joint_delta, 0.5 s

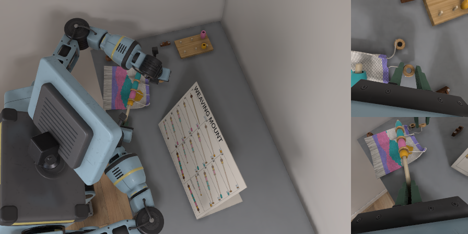R joints 107 -6 -88 109 -138 68 50, 360 239 37, 28 65 -71, 92 -39 0, 10. L joints 131 66 -101 107 -110 86 105, 544 433 39, 24 29 -93, 89 -45 8, 30. Torso joints 306. Base. Camera 407 -418 1440, 11 42 -90, 98 -18 3

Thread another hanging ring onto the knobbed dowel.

R515534503518518485492490 L473549557415707408318470 B500500500
